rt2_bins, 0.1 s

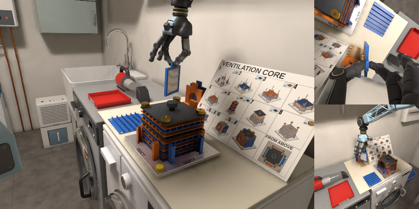R 806 -1 264, -1 8 -100, -9 99 8, 3, tips 0 -13 175, 30 94 176, 0 13 177, -30 94 176. Base. Camera 92 -519 402, 71 60 -36, 65 -76 3

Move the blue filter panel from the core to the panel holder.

0 136 124 125 129 127 162 255 128 128 128 128 128 128 128 128 128 128 128 128 128 128 128
